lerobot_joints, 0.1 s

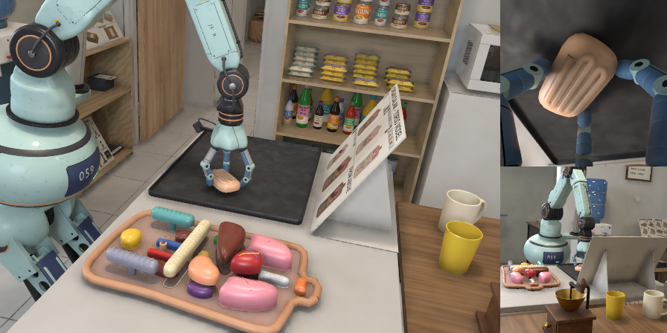R joints -9 30 117 -3 24 -36, 402 73 33, -1 0 -100, 66 75 0, 73, tips 0 -46 147, 38 23 147, -38 23 147. Torso joints 255. Base. Camera 677 -970 582, -18 88 -43, 97 24 8
{"j1.pos": -9.5, "j2.pos": 30.4, "j3.pos": 116.9, "j4.pos": -3.3, "j5.pos": 24.4, "j6.pos": -36.3, "grip.pos": 52, "thumb_x.pos": 0.0, "thumb_y.pos": -45.8, "thumb_z.pos": 146.7, "index_x.pos": 37.5, "index_y.pos": 23.1, "index_z.pos": 146.7, "middle_x.pos": -37.9, "middle_y.pos": 23.0, "middle_z.pos": 146.6, "t1.pos": 255.0, "forward.pos": 0.0, "left.pos": 0.0, "turn_left.pos": 0.0}

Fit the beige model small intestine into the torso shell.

{"j1.pos": -3.8, "j2.pos": 25.6, "j3.pos": 118.7, "j4.pos": -1.0, "j5.pos": 27.2, "j6.pos": -37.0, "grip.pos": 41, "thumb_x.pos": 0.0, "thumb_y.pos": -37.6, "thumb_z.pos": 145.6, "index_x.pos": 30.7, "index_y.pos": 16.5, "index_z.pos": 145.6, "middle_x.pos": -32.0, "middle_y.pos": 18.1, "middle_z.pos": 145.7, "t1.pos": 255.0, "forward.pos": 0.0, "left.pos": -0.2, "turn_left.pos": 0.0}
